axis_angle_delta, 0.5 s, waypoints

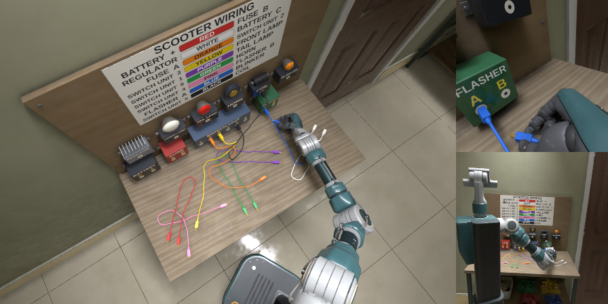R 369 -708 13, 72 2 -69, 2 -100 0, 1, tips 17 33 124, 16 54 125, 7 44 72, -10 40 64, -21 39 58. Base. Camera 293 -122 1127, 17 -29 -94, -87 -50 0

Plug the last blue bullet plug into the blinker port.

position: 0.0 -0.1 2.2; rotation: -0.66 0.73 -0.19 0.1; gripper: 0.0; thumb: 0.0 1.2 -0.3; index: 0.2 -1.0 -0.5; middle: 0.0 0.0 -0.6; ring: 0.0 0.0 -0.6; little: 0.1 0.0 -0.4
base: 0.0 0.0 0.0
